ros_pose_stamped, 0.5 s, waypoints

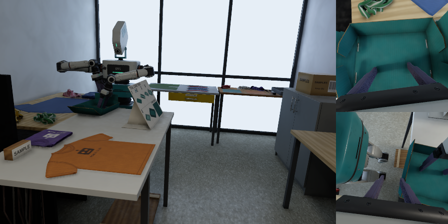R 273 -101 113, -7 26 -96, 100 -2 -8, 57. L 472 -35 18, -1 -34 -94, -100 3 0, 109. Base. Camera 2278 708 480, -96 -11 -24, -12 99 4
right_pose: {position: {x: 0.2727, y: -0.1012, z: 0.1129}, orientation: {x: -0.710, y: -0.691, z: -0.066, w: 0.119}}
right_gripper: {position: 0.0575}
left_pose: {position: {x: 0.4720, y: -0.0346, z: 0.0182}, orientation: {x: 0.686, y: -0.706, z: 0.123, w: 0.125}}
left_gripper: {position: 0.1092}
base: {forward: 0.0000, left: 0.0000, turn_left: 0.000}

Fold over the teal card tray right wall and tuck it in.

right_pose: {position: {x: 0.3045, y: -0.1011, z: 0.1059}, orientation: {x: -0.702, y: -0.699, z: -0.095, w: 0.093}}
right_gripper: {position: 0.0578}
left_pose: {position: {x: 0.4709, y: -0.0350, z: 0.0091}, orientation: {x: 0.693, y: -0.699, z: 0.124, w: 0.125}}
left_gripper: {position: 0.1103}
base: {forward: -0.0002, left: -0.0002, turn_left: 0.000}
